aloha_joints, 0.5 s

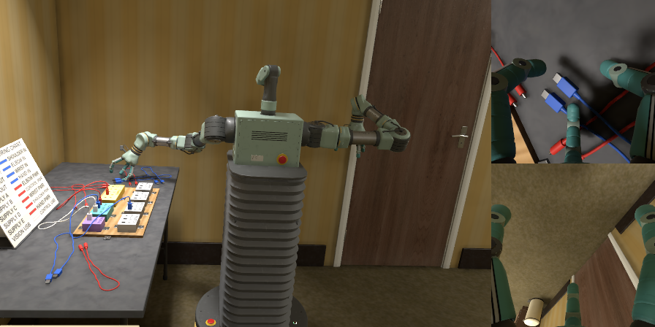R joints 97 101 -68 129 -133 149 150, 232 -474 273, 0 0 -100, 100 0 0, 142, tips 0 -82 147, 71 41 147, -71 41 147. L joints 66 12 85 66 -58 -67 120, 441 717 32, -5 56 -82, 99 -5 -10, 70, tips 0 43 146, 37 -21 145, -37 -21 146. Torso joints 312. Base. Camera -1633 252 719, 96 -10 -27, -8 -99 7
[1.149, 0.204, 1.478, 1.156, -1.016, -1.168, 2.100, 0.49, 0.000, 0.043, 0.146, 0.037, -0.021, 0.145, -0.037, -0.021, 0.146, 1.694, 1.755, -1.182, 2.243, -2.325, 2.608, 2.619, 1.00, 0.000, -0.082, 0.147, 0.071, 0.041, 0.147, -0.071, 0.041, 0.147, 0.312, 0.000, 0.000, 0.000]

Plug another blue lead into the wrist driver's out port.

[1.140, 0.167, 1.495, 1.264, -0.969, -1.171, 2.015, 0.49, 0.000, 0.043, 0.146, 0.037, -0.021, 0.145, -0.037, -0.021, 0.146, 1.693, 1.755, -1.182, 2.243, -2.326, 2.609, 2.619, 1.00, 0.000, -0.082, 0.147, 0.071, 0.041, 0.147, -0.071, 0.041, 0.147, 0.312, 0.000, 0.000, 0.000]
